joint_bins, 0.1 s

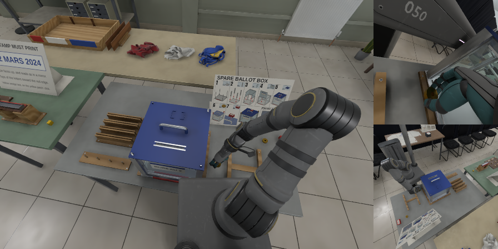R joints 43 38 27 131 12 43 -148, 272 8 99, 0 0 -100, -50 87 0, 21, tips 13 23 104, 18 58 105, 3 56 105. Torso joints 579. Base. Head 0 56. Camera 11 158 819, 56 0 -83, 0 -100 0

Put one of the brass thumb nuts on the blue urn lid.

133 111 135 130 134 142 129 19 128 128 128 128 128 128 128 128 128 128 128 128 128 128 128
